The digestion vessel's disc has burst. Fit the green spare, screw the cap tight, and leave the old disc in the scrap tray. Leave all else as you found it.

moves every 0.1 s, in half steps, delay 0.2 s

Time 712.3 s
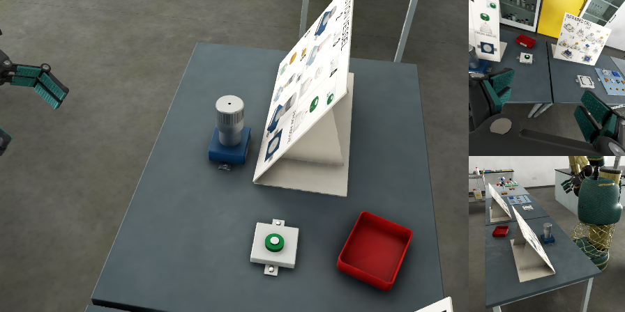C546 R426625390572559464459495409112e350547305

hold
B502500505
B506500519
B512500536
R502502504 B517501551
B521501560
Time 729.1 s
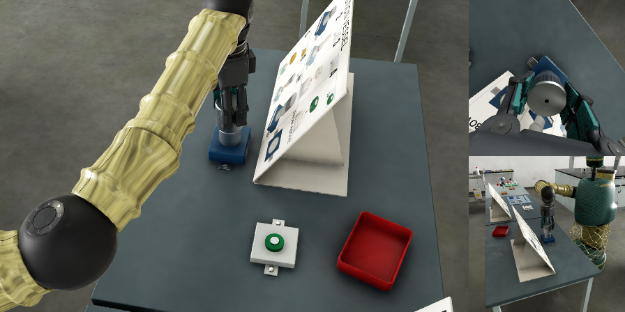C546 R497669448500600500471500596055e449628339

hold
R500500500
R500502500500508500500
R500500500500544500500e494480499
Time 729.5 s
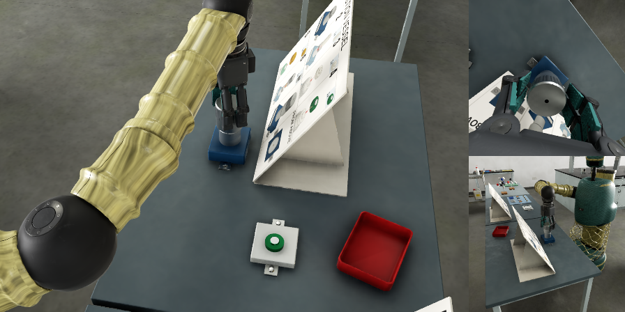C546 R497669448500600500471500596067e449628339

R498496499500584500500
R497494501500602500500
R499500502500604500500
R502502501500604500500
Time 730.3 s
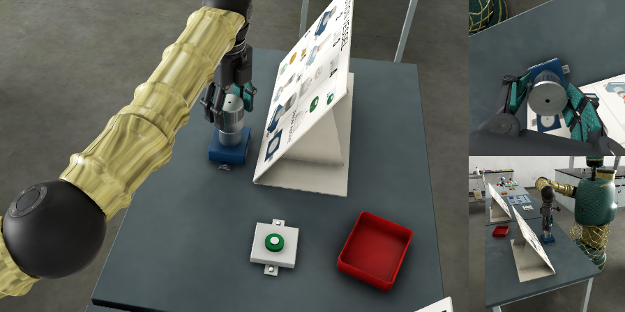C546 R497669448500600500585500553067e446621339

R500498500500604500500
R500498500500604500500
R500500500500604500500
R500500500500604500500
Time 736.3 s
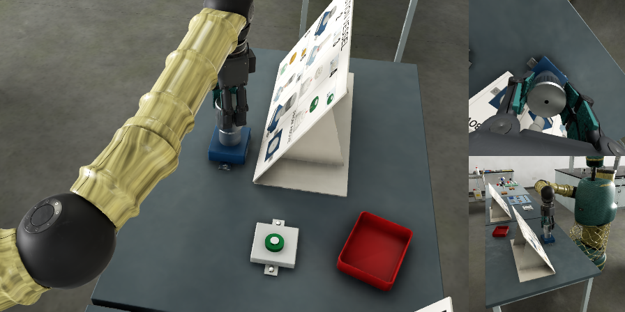C546 R497669448499600500471500596057e449628339

hold
R499498502499524497500e493478500
R500496500499564497500e487460502
R500494500500592500500
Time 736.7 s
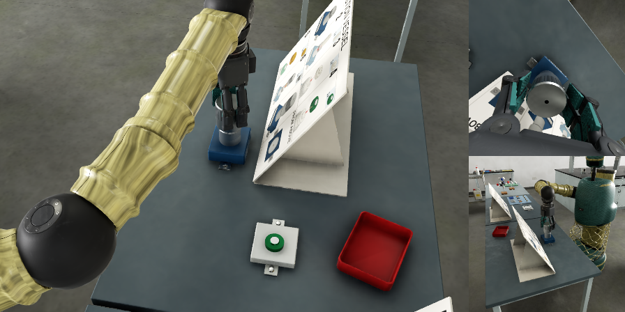C546 R497669448500600500478500597067e448626339

R501496498500602500500
R503500499500602500500
R499500502500600500500
R500500500500602500500
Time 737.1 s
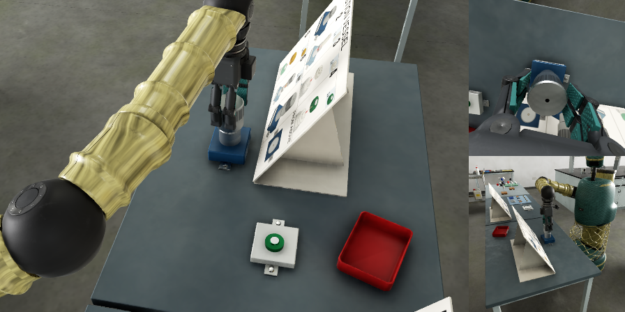C546 R498669448500600500548500588067e446621339

R500500500500602500500
R500500500500602500500
R497498501500600500500
R498498499498600499500e488476505
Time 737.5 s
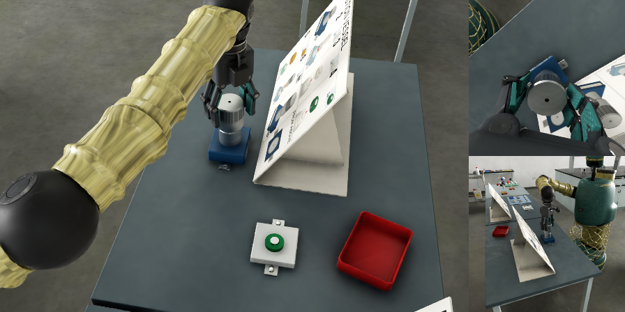C546 R498669448500600500595500530067e445617340

R500500500498602499500
R500500500500602500500
R500500500500602500500
R501498498500598500500
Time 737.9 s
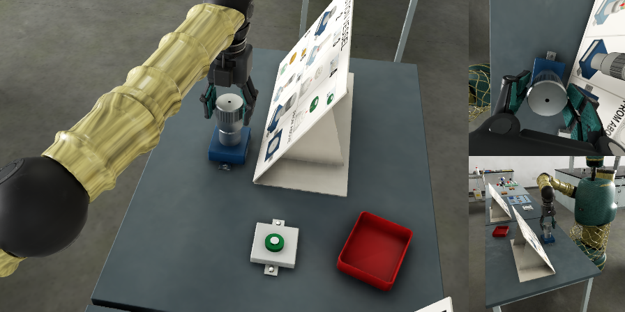C546 R498669448500600500590500456067e442613341

R499500502500596500500
R500500500500594500500
R498500499498596499500
R498498499498600499500
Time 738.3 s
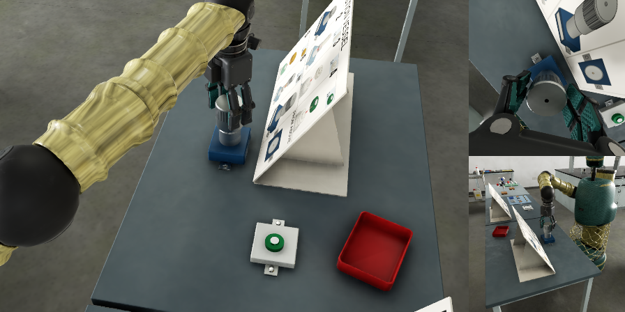C546 R498669448500600500538500407067e440609342

R500498500498602499500
R500500500500602500500
R500500500500602500500
R500498500498602499500
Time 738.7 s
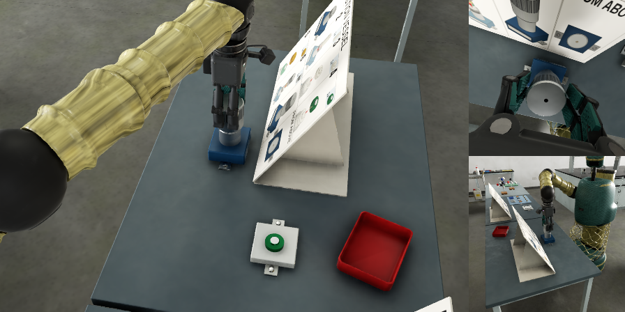C546 R498669448500600500464500407067e437604344

R498498499498600499500
R497500501500584500500
R500500500500546500500
R501500498500514500500
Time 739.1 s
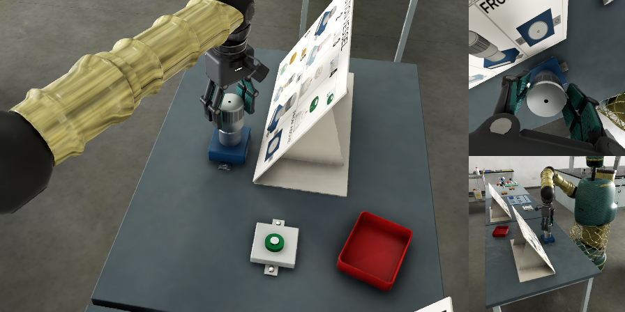C546 R497668448500600500411500454067e433600347

R500500500
R500500500500500500477
hold
hold
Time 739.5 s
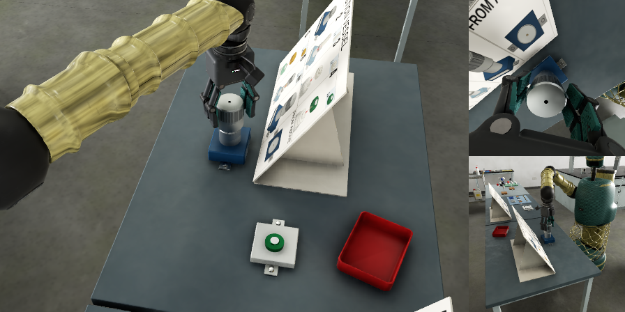C546 R498669447499600500408500460067e433600347

hold
hold
hold
R498500499500482500500
R498498499500442500500
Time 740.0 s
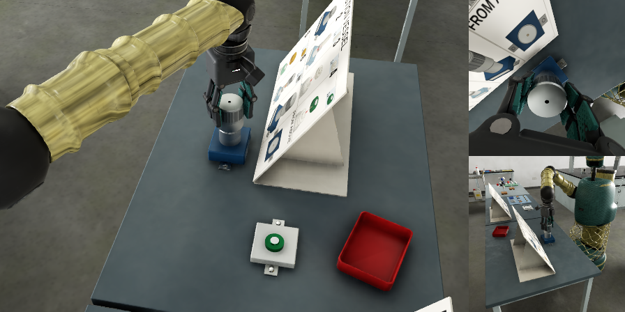C546 R498669448500600500408500460056e433600347

R498498499500410500500
R497498498500398500500
R497498498502394501500
R497498498502394501500
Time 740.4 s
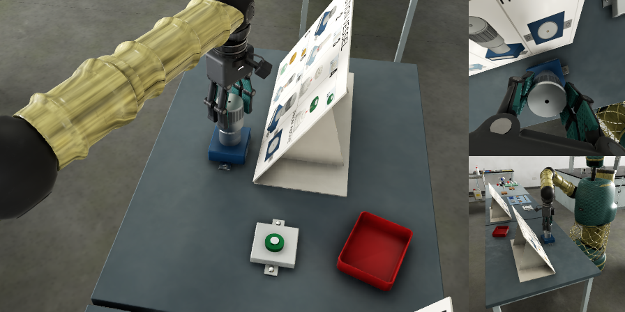C546 R498669448500600500444500417056e436603345

R497498498502394501500
R497498498502396501500
R497496498501396503500
R497496498501394503500
